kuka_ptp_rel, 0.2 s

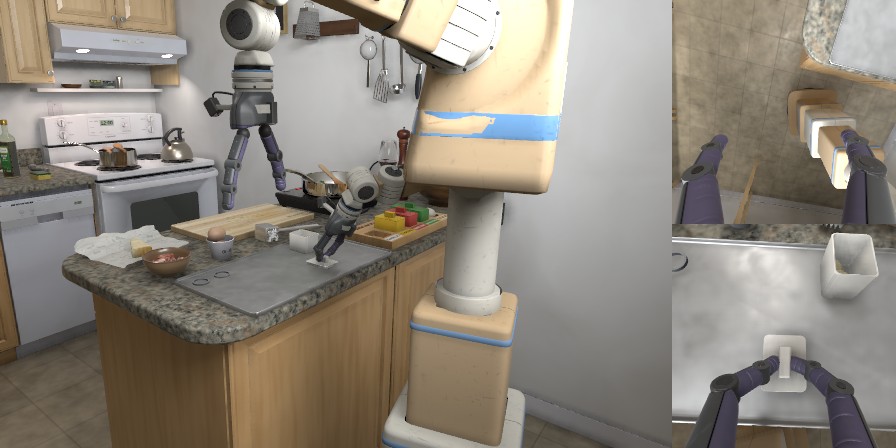R joints 17 21 -60 96 18 -77 148, 399 -187 951, 48 -13 -87, -25 -97 0, 7, tips 0 -11 145, 0 13 146. L joints 114 48 -101 133 -84 16 -95, 294 286 1221, 0 0 -100, 0 -100 0, 126, tips 0 75 146, 0 -74 147. Torso joints 742. Base. Camera -115 926 1376, 38 -89 -27, -92 -40 1

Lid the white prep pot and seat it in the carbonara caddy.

R: PTP_REL {A1 0.52, A2 0.90, A3 1.86, A4 5.22, A5 -0.18, A6 -4.84, A7 -1.74}
R: GRIP(0.0)
